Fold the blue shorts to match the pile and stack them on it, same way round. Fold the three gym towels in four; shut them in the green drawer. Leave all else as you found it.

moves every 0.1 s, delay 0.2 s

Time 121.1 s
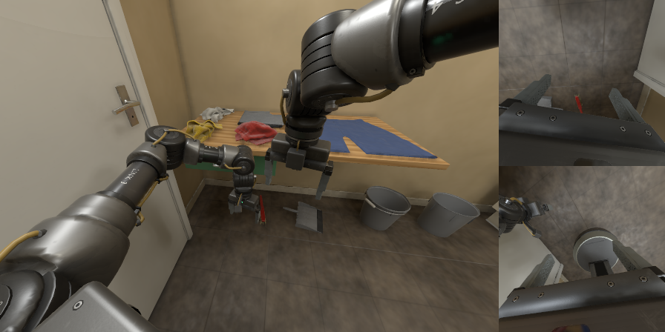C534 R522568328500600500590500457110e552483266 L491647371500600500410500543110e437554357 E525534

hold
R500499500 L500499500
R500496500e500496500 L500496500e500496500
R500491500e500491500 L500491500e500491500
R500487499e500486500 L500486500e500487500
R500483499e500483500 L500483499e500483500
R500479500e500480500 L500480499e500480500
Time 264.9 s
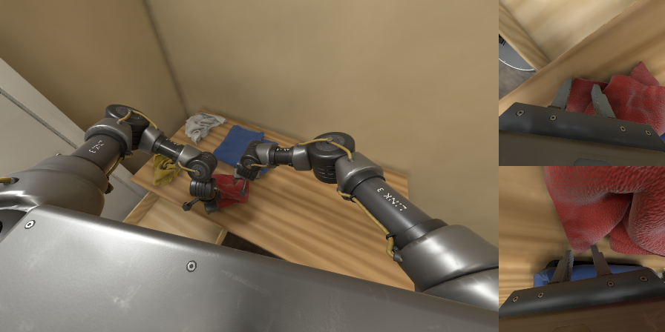C556 R492680356493592537400494497035e547583313 L456681319498600507468493594039e410582339 E512556

hold
R500500500
hold
R500501500 L500501500
hold
R500502501 L500502500
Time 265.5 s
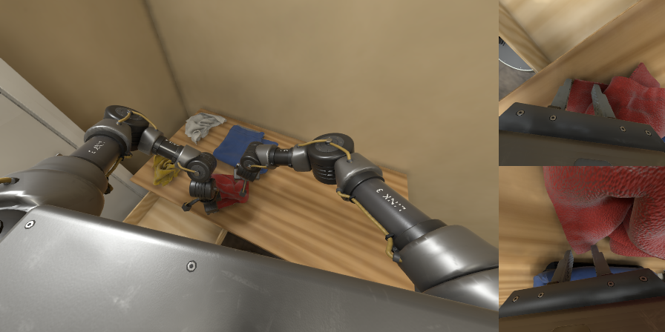C556 R492681356493592537400494497035e547584313 L456682319498600507468493594039e410582339 E512556

L500502500
R500502501 L500502500
R500502501 L500502500500501500500
R500502501 L500502500
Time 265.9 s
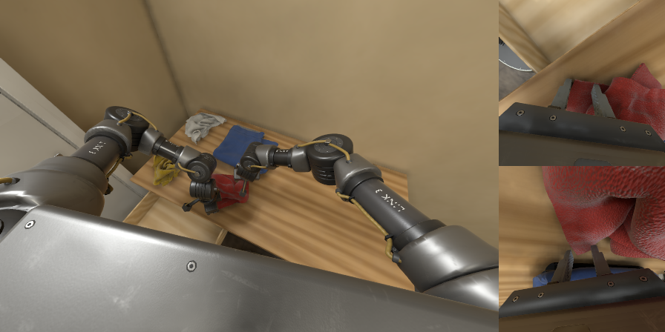C556 R492682356493592537400494497035e547584313 L456683319498600507468493594039e409583339 E512556

L500502500
R500502500 L500502500
L500502500
hold
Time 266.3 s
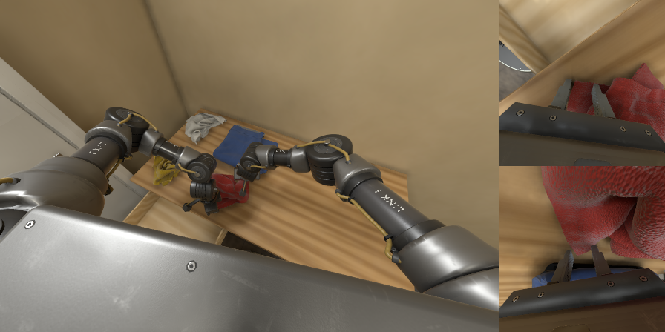C556 R492682356493592537400493497035e546584313 L456683319498600507469493595039e409584339 E512556

hold
R500502501499500500493 L500502500500500500490
L500502501500500500490
R499502500500500500500
R500502500 L500502501499500500503
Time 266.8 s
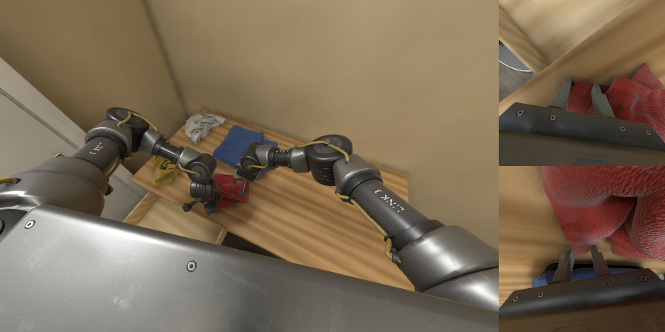C556 R491682357492593537400493497028e546584313 L456684319498600507469493595029e409584339 E512556

R500502500500500500495 L500502501499500500496
hold
R500503501 L499502501
L499502501500500500493
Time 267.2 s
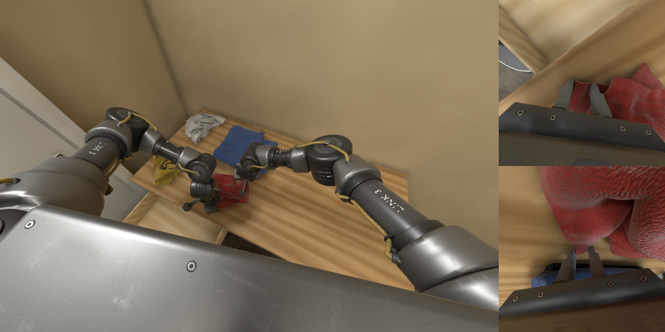C556 R491682357492592537400493496023e546585313 L456684320498600506469493595032e409584339 E512556

hold
hold
R500502500500500499493 L500502500499500500493
hold
L500502500
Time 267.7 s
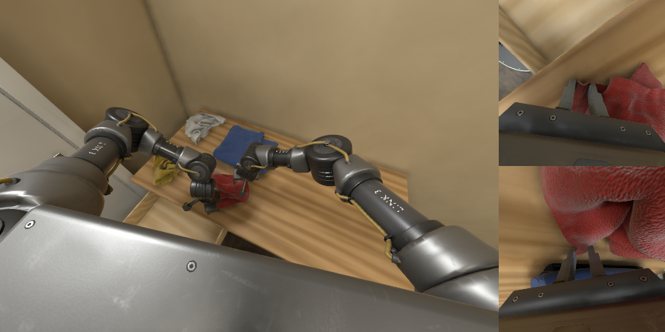C556 R491682357492592537400493496023e546585313 L456683320498600507469493595024e409584339 E512556

R500503500
hold
hold
R500502500499500500493 L500502500500500500494
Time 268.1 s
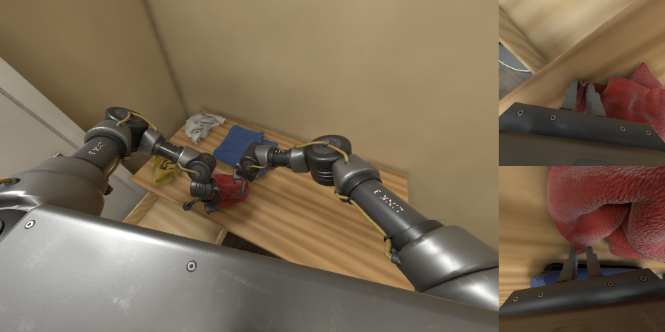C556 R491682357492592538400493496017e546585313 L456683320498600507469493595017e409583339 E512556

hold
R500503501 L499503501
R500500500500500500500 L500500500500500500500
hold
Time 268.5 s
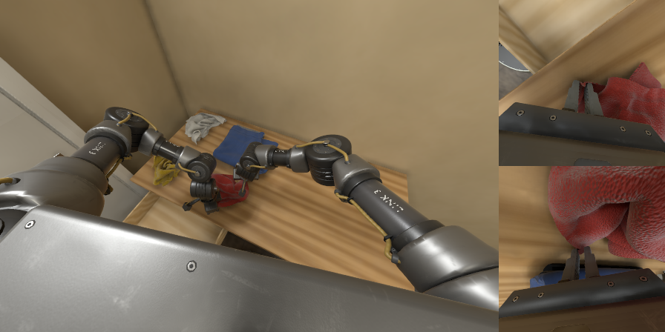C556 R491682356492593537400493496011e546584313 L456683320498600507469492595012e409583339 E512556

R500501501
hold
hold
R500499500500500500496 L500501501500500500488
R500497500
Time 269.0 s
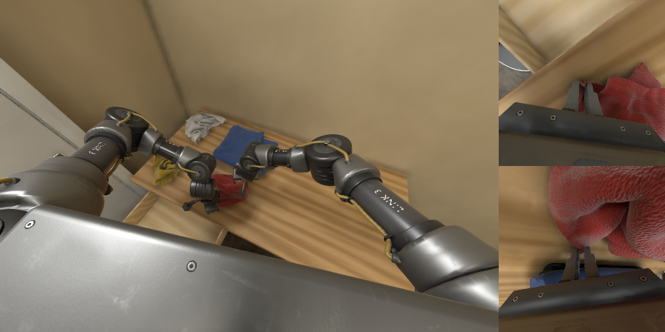C556 R491682356492593537400493496010e546584313 L456683320498600507469492595012e409583339 E512556

R500495501
R500495501500500500516
R500495501499500499500
R500496501498501498540
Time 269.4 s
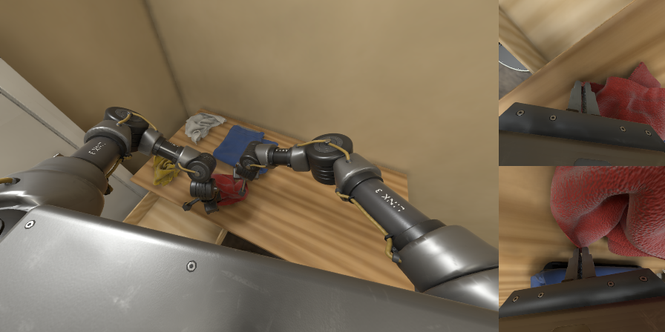C556 R491680356492593537400493496004e546583313 L456683320498600507469492595004e409583339 E512556

R500498502497501497500
R500500503497501496529
R501501503497501496500
R501502502497501496500
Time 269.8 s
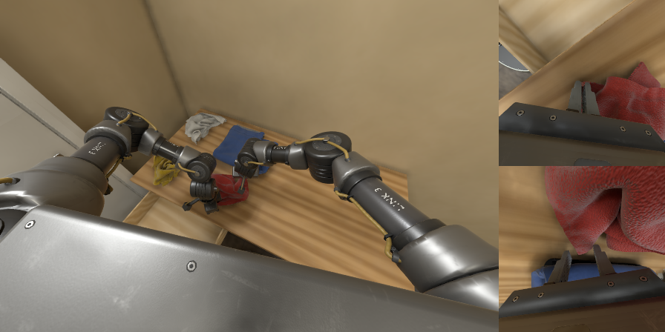C556 R491679357494594535400495497046e544582313 L456683320498600508469492595004e409583339 E512556

R501504501e491506496
R500505500499501499500e496510495
R500506500
R500505501
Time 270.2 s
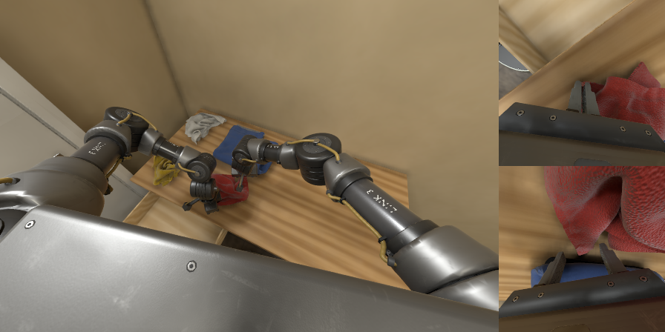C556 R491680358499595531400500498064e539583312 L456683320498600508469492595004e409583339 E512556

R500504500
R500503500
hold
hold
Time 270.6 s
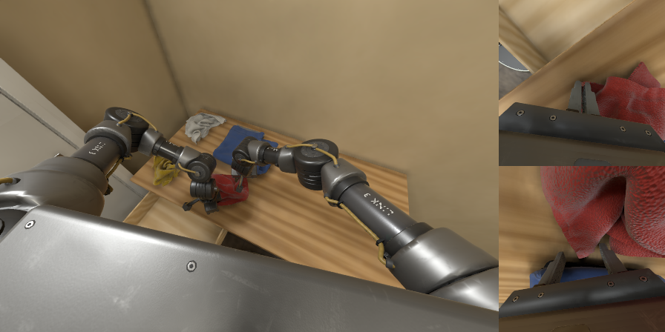C556 R491682358500595531400500499064e538586311 L456683320498600508469492595004e409584339 E512556

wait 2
R500501501
hold
R500502500
hold
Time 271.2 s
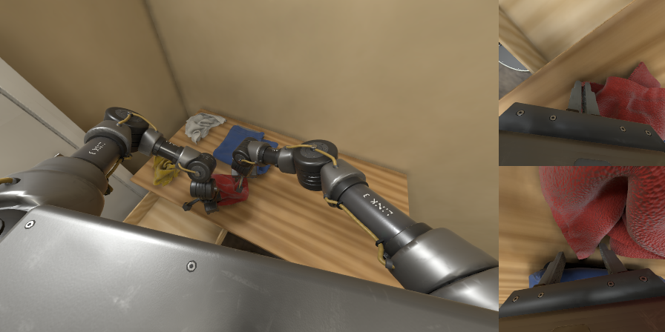C556 R491683358500595531400500499064e538586310 L456683320498600508469492595004e409583339 E512556

R500502500
hold
R500502501
hold
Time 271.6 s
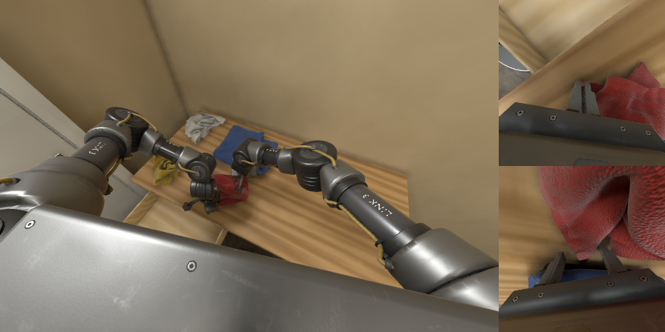C556 R491683358500595531400500499064e537586310 L456683320498600508469492595004e409583339 E512556

hold
R500501501500500500489
hold
hold
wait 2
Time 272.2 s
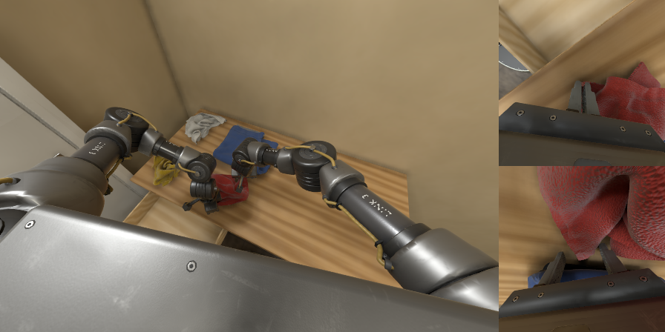C556 R491683358500595531400500499064e537587310 L456683320498600508469492595004e409584339 E512556

hold
hold
R500502500
R500502500500500500490
hold
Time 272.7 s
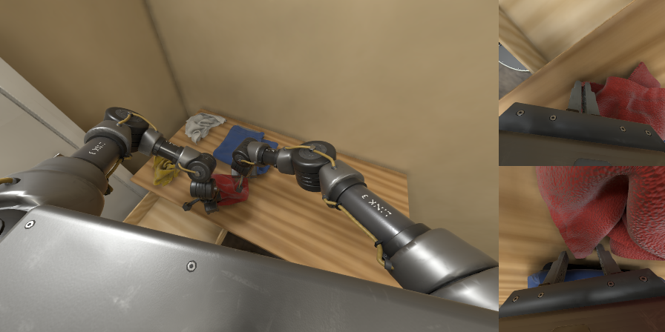C556 R491683358500595531400500499053e537587310 L456683320498600508469492595004e409584339 E512556

R500501500500500500488
hold
R499502501
hold
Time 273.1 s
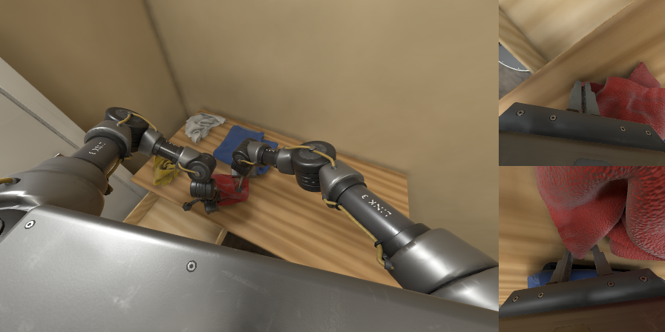C556 R491683358500595531400500500032e537587310 L456683320498600508469492595004e409584339 E512556

R499501500500500500490
L500501500
hold
hold
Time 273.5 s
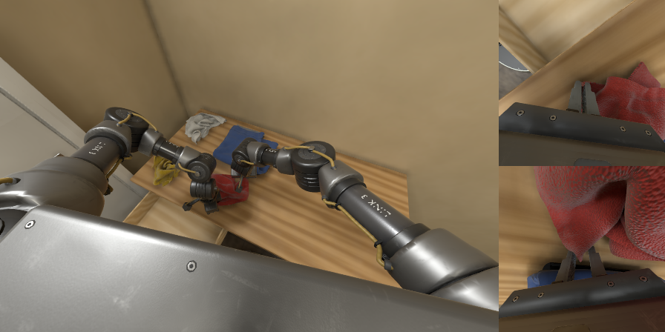C556 R490683358500595531400500499021e536587310 L456683320498600508469492595004e409584339 E512556

R499501501500500500490
hold
R500502501500500500497
R500501501
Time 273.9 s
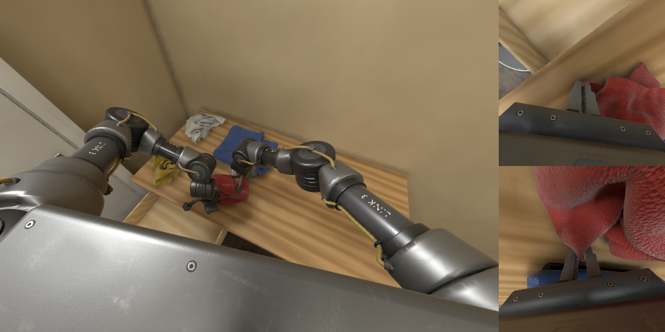C556 R490683358500595531400500499012e536587310 L456683320498600508469492595004e409584339 E512556

R500501501500500500495
hold
R499502500
hold
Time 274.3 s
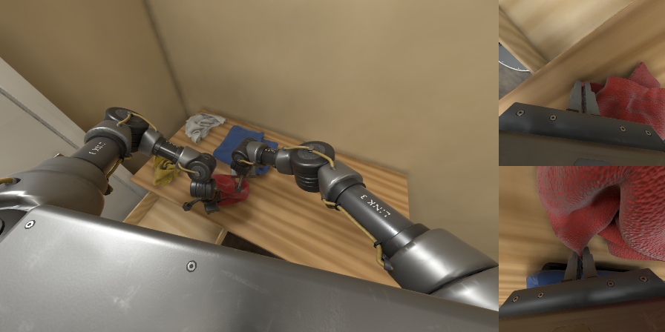C556 R490683358500595531400500499005e536587310 L456683320498600508469492595004e409584339 E512556

R499501500
hold
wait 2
R500498499 L500498500
R500494497 L500494500499499500500
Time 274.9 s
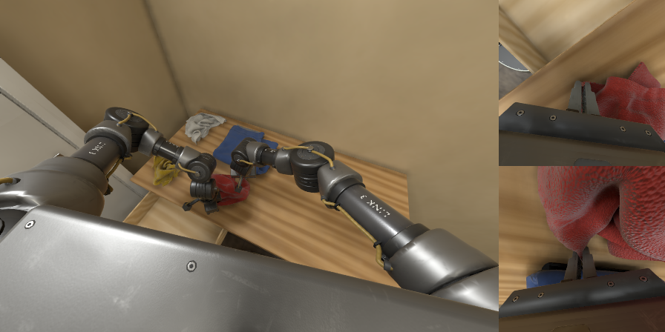C556 R490683358500595531400500499005e536587310 L456683320498600508469492595004e409584339 E512556

R501490496500501500500 L500490500
R500487495499502500500 L500487500499499500500
R501485494499503500500 L500485499499498500500
R501483493499503500500 L500483499499498500500
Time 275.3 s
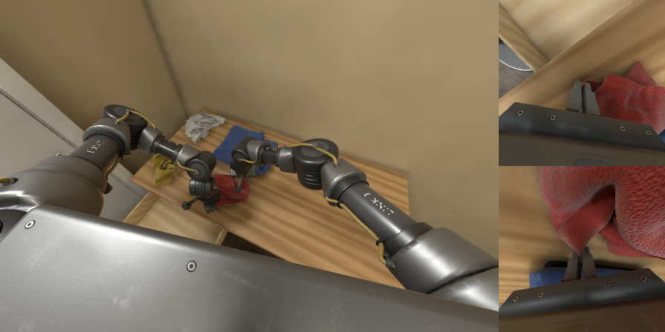C556 R490681357500595531400500500005e538585310 L456681320498600507468493594004e409582339 E512556

R502482492499503500500 L501482500499497500500
R502481492499503500500 L500482500
R502482492499504500500 L501481500499498499500
R503481492499504500500 L501481499499497499500
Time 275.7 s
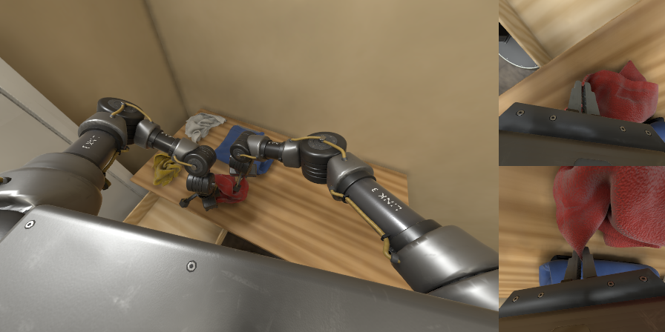C556 R491673354501596529400500505005e541581313 L456673320498600505465494593004e409576341 E512556

R504480492499505501500 L501480499
R506479493498506501500 L501479499499498500500
R509477495498509501500 L503477499499497500500e506479506
R511476496497512501500e506483506 L504476498499497500500e510473508
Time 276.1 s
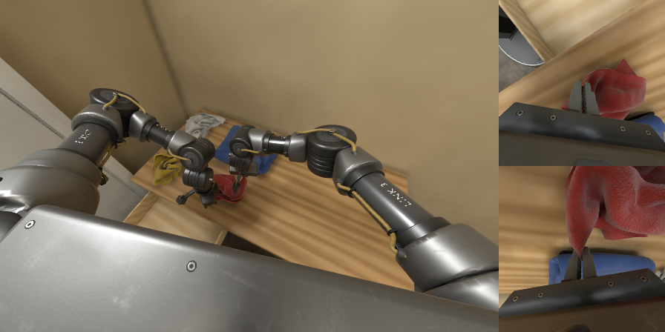C556 R492666351502596528401499511005e544578315 L456666320498600505462495592004e409572342 E512556

R513476495497513501500e506478507 L505476497499498500500e512469508
R514475496497513501500e506474507 L505475497499498500500e510470507
R514475496497513501500e507474506 L505475498499498500500
R513475496497513501500e508475505 L505475498499497499500
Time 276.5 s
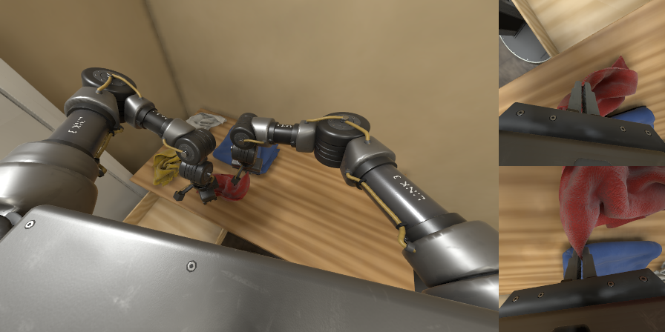C556 R496655349505597524404498526005e547571317 L458655319498600504459496591004e412561345 E512556

R513476496497513501500e508474504 L504476498499497499500
R514475496498513501500e509472504 L504475498
R514475496498513501500e509471503 L505475498499498500500e506470501
R513475495497513501500e508472502 L505475497498497500500e509466499
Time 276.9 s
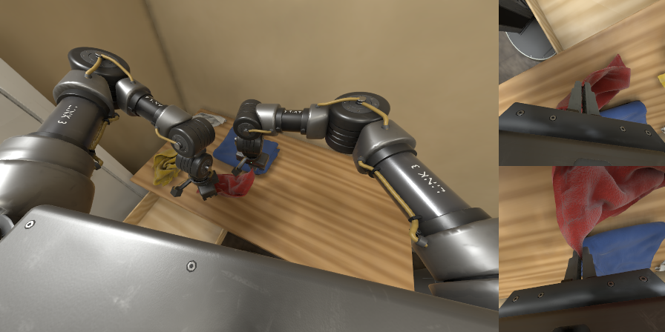C556 R502646347507598519410498544005e551561319 L459646318499600502456498590004e414552346 E512556

R513474496497514501500e508471501 L505474497e506466498
R514475496497513501500e509471500 L505475497499498499500e504473496
R515475495497513501500e510469499 L506475498499497499500
R516474493497513501500e512464497 L508474500
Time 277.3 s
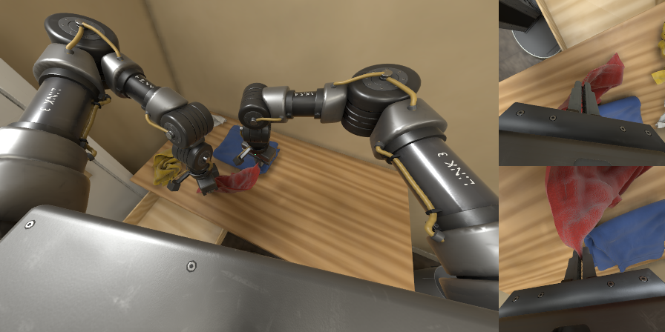C556 R508633345509599514421498562005e556545320 L462633317500600501453499588004e417536346 E512556

R520474491498514502500e516462495 L512474502499502500500
R523473489498515502500e521462493 L516473503499507500500
R527471488499516502500e525459490 L519471504500510500500
R528471486499516503500e527461488 L521471505500511500500
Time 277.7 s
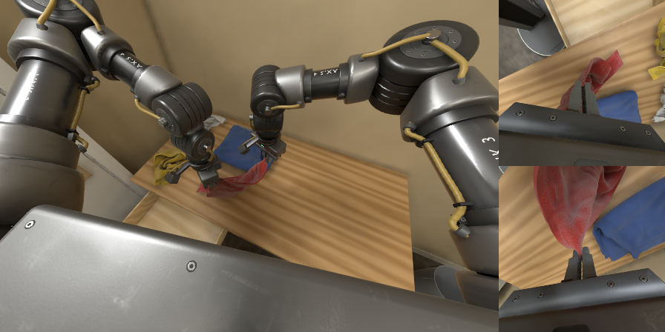C556 R516623342509599509435499576005e563530318 L466622318500600500455500590004e419525343 E512556

R529471485498515503500e532468487 L521471506500511500500
R528471486498515503500 L521471506500511500500
R529471486498516502500e534479486 L521471506500510500500
R529471486499516502500e531472481 L522471507500511500500
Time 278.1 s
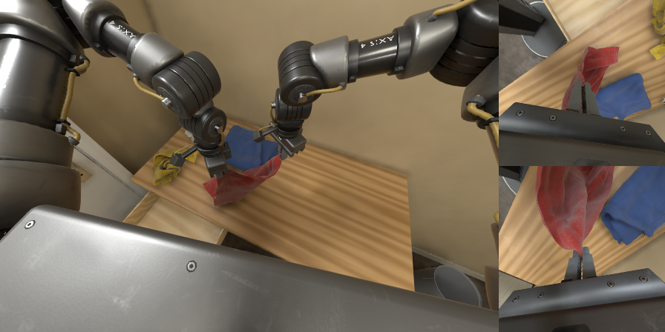C556 R527611336507600506453498588005e575517313 L475610320500600500470500595004e424515341 E512556

R528471486499515502500e530472479 L521472506500511500500
R528471485498516503500e533478479 L521471505500511500500
R528471485498516503500 L521471506500511500500
R529472486499515502500 L521471506500511500500
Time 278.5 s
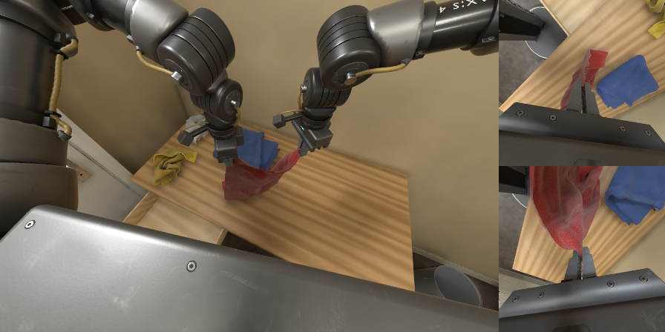C556 R538600331505600504472498596005e585508307 L482600322500600500483500598004e427508338 E512556

R529472487499515502500 L521472506500511500500
R528472487498515502500e528481471 L521472506500511500500
R526472486498515502500e523476468 L522472506500510500500
R524473486499513502500e521480469 L522473505500509499500
